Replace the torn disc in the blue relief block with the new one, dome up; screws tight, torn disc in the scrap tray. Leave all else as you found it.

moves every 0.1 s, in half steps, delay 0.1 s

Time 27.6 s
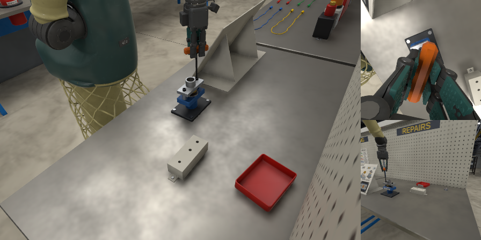C542 R507594440499600500524500403017e417460469

R500514500
R500510500500500500500
hold
hold
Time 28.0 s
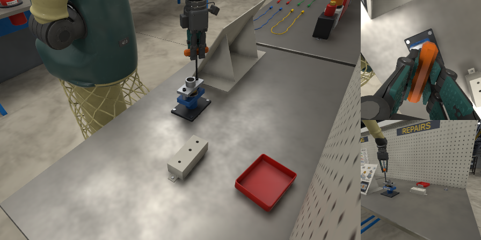C542 R507595440499600500524501403017e418460469

R500506500500468500500
R500506500500436500500
R499506498502410499500e476506404
R499506498503394501500
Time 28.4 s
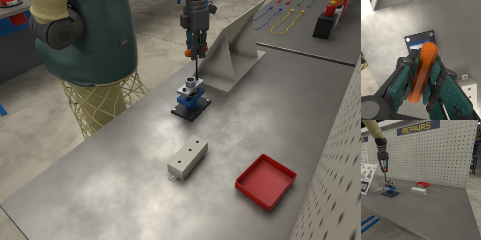C542 R507595440499600499546500411017e417460464

R499506498503388501500e473522377
R500506500503386501500
R500506500503386501500e478536378
R502506499503384501500
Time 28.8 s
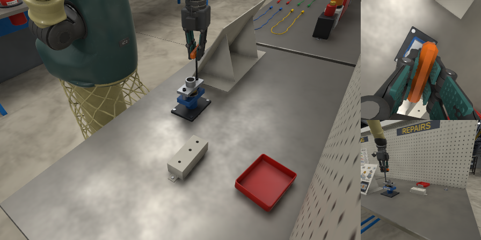C542 R507595440499600499596500471017e411464442

R502506499504384502500e485548381
R500504500504386502500
R500504500503386501500e490558392
R500504500503386501500
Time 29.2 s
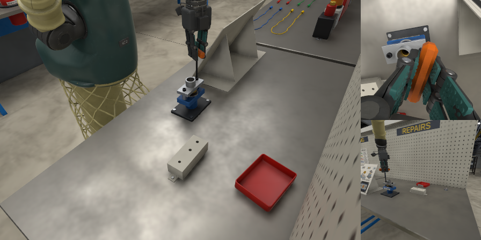C542 R507595440499600499584501554017e408472419

R500504500504386502500e496566405
R500504500504386502500
R498504501503386501500e499566422
R497504502501386502500
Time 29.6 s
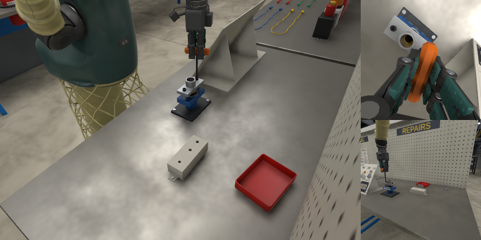C542 R507595440499600500516500599017e406485400

R498504501501386502500e504566436
R498504501501386502500
R497504499501386502500e506564446
R497504499501386502500
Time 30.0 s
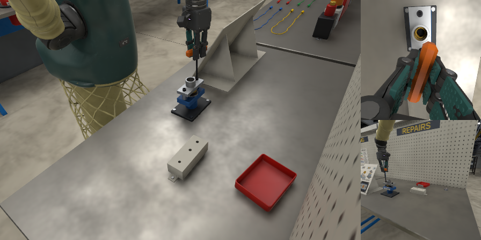C542 R507595441499600500436499577017e407497387

R499504498501388502500e508558457
R499504498501390502500
R499504498501392502500e509552466
R499504498500392500500
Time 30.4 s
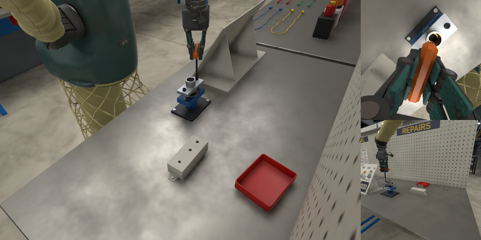C542 R507595441499600501400499504017e408509378

R499504498500390500500e508548471
R499504498500390500500
R499504498500390500500e508548476
R500504500500392500500
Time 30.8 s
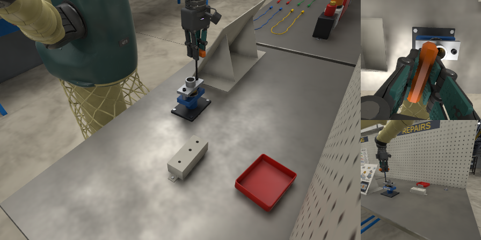C542 R506595441499600501429500430017e409518372

R502504499500392500500e509544480
R502504499501392502500
R501504497500404500500e506540484
R499504498502428499500
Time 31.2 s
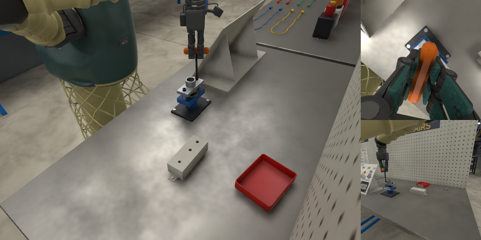C542 R506595441498600500501500400017e411526369

R499502498
R500498500500504500500
R501492502498532501500
R501486502498548501500e498480508
